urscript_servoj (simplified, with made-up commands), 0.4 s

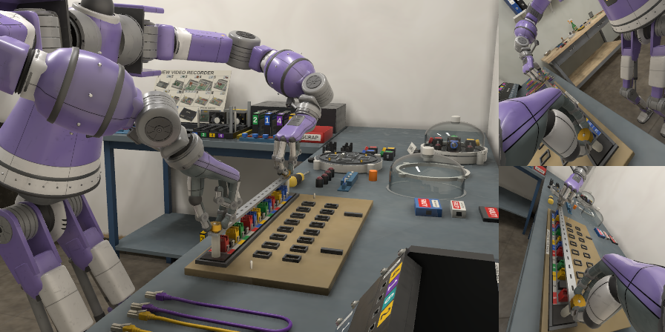R joints 113 73 -116 112 102 -31 -32, 435 -227 87, 3 4 -100, 53 85 5, 16, tips 16 31 124, 25 63 125, 7 61 125, -11 43 56. L joints 106 58 -106 88 131 -67 -94, 437 225 86, -2 -6 -100, 31 95 -6, 16, tips 14 -31 124, 23 -63 126, 7 -62 125, -11 -42 56. Torso joints 471. Base. Camera 797 -1075 384, -32 92 -21, 94 33 0
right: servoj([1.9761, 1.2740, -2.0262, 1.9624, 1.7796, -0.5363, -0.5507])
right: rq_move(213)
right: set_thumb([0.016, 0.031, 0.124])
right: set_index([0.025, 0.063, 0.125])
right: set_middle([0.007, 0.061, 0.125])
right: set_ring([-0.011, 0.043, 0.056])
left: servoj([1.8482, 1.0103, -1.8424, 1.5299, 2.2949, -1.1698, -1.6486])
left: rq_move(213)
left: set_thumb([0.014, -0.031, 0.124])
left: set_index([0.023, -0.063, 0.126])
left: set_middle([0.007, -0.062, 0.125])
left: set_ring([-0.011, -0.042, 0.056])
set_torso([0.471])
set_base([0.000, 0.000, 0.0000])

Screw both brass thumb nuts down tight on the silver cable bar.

right: servoj([1.9393, 1.3179, -2.0159, 2.1576, 0.9317, -0.5681, 0.5781])
right: rq_move(253)
right: set_thumb([0.018, 0.048, 0.118])
right: set_index([0.023, 0.054, 0.122])
right: set_middle([0.006, 0.053, 0.122])
left: servoj([1.8473, 0.8575, -1.8362, 1.3743, 2.2638, -1.4460, -1.9589])
left: rq_move(253)
left: set_thumb([0.015, -0.049, 0.118])
left: set_index([0.022, -0.053, 0.123])
left: set_middle([0.006, -0.054, 0.122])
